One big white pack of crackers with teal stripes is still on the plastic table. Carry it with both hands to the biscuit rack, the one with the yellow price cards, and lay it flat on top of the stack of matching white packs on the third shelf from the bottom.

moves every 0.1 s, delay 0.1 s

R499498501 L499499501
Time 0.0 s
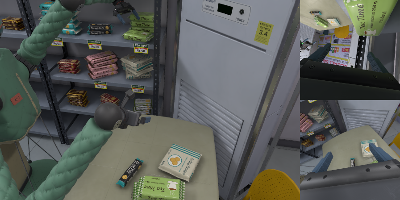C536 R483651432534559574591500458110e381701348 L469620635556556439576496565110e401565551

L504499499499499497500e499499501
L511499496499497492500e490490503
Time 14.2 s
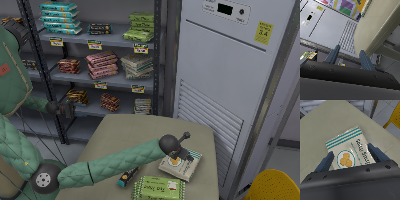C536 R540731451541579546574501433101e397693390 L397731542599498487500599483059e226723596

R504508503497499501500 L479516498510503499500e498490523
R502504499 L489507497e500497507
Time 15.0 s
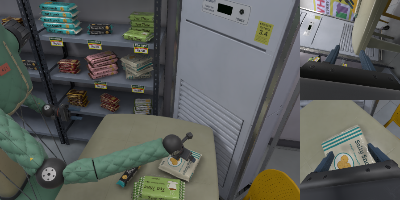C536 R543735453538582543575500434101e401691394 L388739542598499482501600500059e225717612

R498496502 L500500499
hold
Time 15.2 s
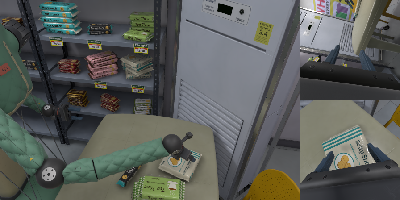C536 R543735453538582543575500434101e401691394 L388739542598499482501600500059e225718612

hold
hold
R500506503
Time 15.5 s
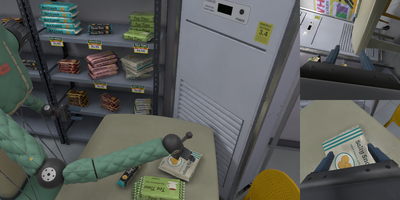C536 R543735453538582543575500434101e401691394 L388739541598499482501600500059e225718611

R500515505499500501500
R500518505
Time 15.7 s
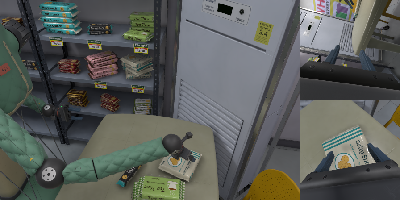C536 R543735453538582543575500434101e401692394 L388739541598499482501600500059e225718611

R500514503
R499509502
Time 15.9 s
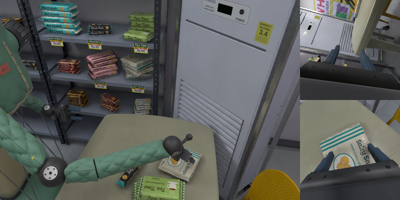C536 R543739454538582543575500434101e401692396 L388739541598499482501600500059e225718611

R499506501
R499504501
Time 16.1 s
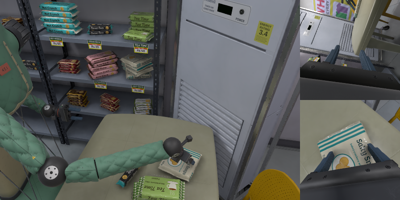C536 R543742455537582543575500434101e401693397 L388739541598499482501600500059e225718611

hold
hold
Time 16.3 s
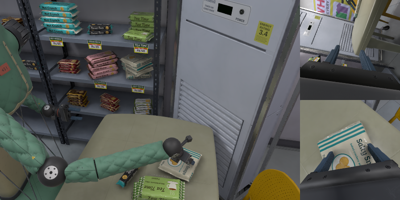C536 R543742455538582543575500434101e401693397 L388739541598499482501600500059e225718611

R495504507500499500500e500506507
R490504514500498500500
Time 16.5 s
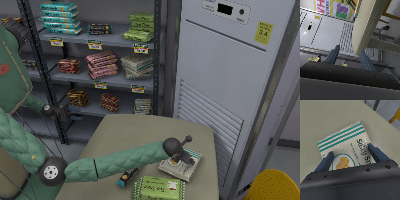C536 R543742455538582543575500434101e401693397 L388739541598499482501600500059e225718611

R483505525500497500500
R476506533499496500500
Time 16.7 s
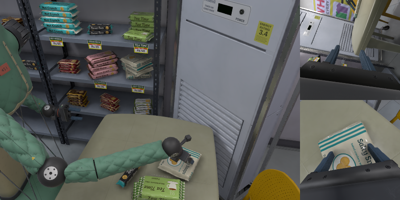C536 R542742456538582543575500434100e400695397 L388739541598499482501600500059e225718611

R468506541499495501500
R464506544499495501500
